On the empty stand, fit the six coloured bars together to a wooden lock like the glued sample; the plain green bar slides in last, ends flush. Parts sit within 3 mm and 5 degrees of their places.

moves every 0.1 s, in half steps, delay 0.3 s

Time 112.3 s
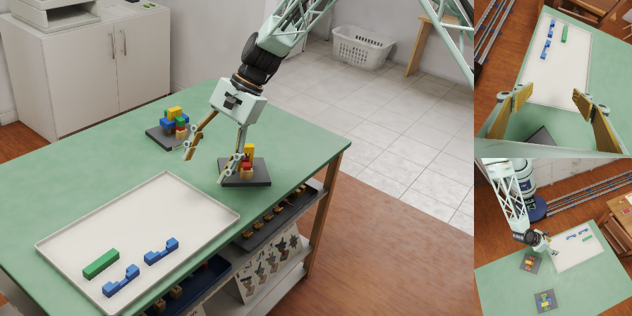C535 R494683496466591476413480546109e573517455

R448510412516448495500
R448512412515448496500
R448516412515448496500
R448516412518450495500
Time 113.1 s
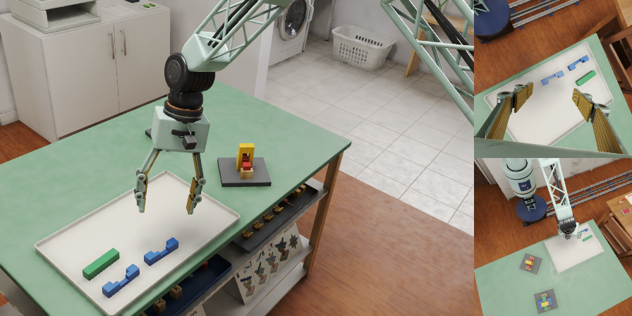C535 R472688458490598484406485468109e548519427

R448530414517452497500
R453538419514458498500
R458546431510470498500
R472546453504484500500
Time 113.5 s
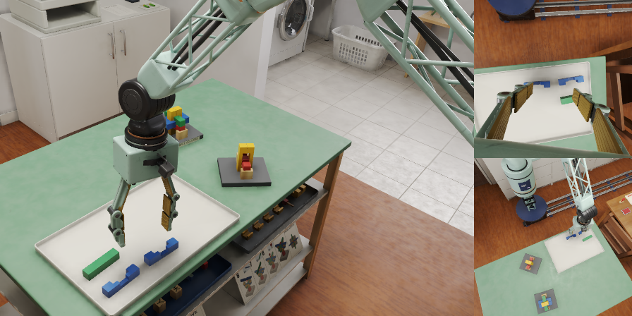C535 R461693440498600494425494434109e537524411

R486542475502494501500
R496532494
hold
R500502500
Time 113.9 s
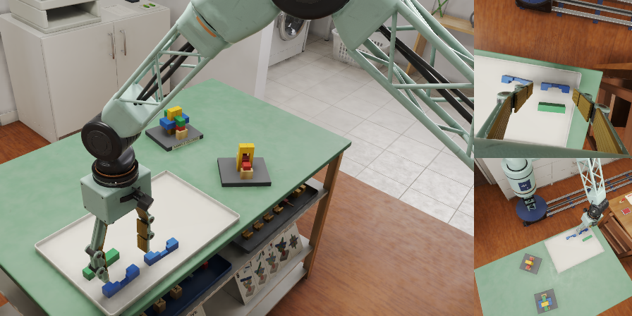C535 R454702427501600500440501420109e528531403

hold
hold
R502516501
R502532501499502502500
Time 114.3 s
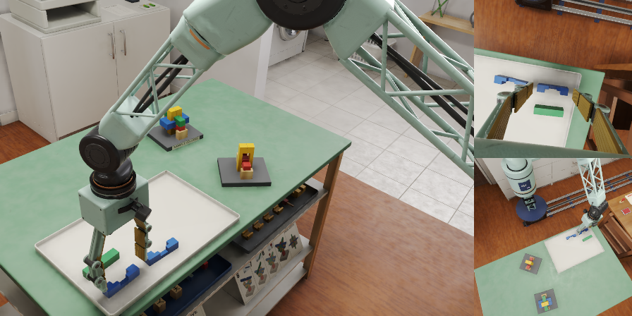C535 R453705426500600500440500420109e528532403

R502544501
R502538501
R500534500
R500528500
